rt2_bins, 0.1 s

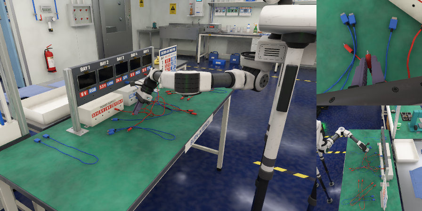R 789 141 71, 33 38 -86, 77 -64 1, 11. Base. Camera 165 1074 587, 42 -82 -39, -89 -46 -1

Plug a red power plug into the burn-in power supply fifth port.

0 133 122 128 129 128 114 255 128 128 128
